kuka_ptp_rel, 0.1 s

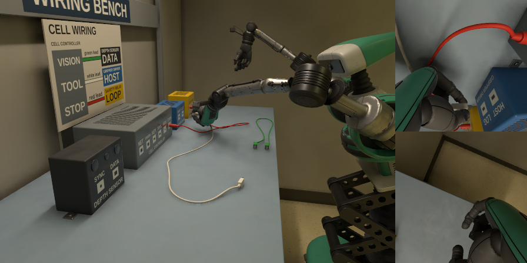R joints 147 44 -92 32 -86 110 -87, 642 -449 219, 32 67 -67, -1 -71 -71, 16, tips 17 25 107, 17 69 108, 7 44 74, -10 40 66, -21 39 59. L joints 144 24 -128 79 142 -26 169, 756 -3 69, 72 -69 -4, 13 8 99, 0, tips 12 -38 125, 16 -58 126, 6 -46 62, -10 -44 56, -22 -42 51. Torso joints 77. Base. Camera 471 1157 370, 22 -93 -30, -97 -23 0

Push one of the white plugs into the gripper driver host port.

R: PTP_REL {A1 0.01, A2 0.02, A3 0.00, A4 -0.04, A5 0.00, A6 0.00, A7 -0.06}
R: GRIP(17.0)
L: PTP_REL {A1 1.40, A2 1.34, A3 0.31, A4 1.90, A5 -2.65, A6 -2.07, A7 -4.47}
L: SET_thumb({thumb_x -0.1, thumb_y -1.3, thumb_z 0.0})
L: SET_index({index_x -0.4, index_y 1.7, index_z -0.8})
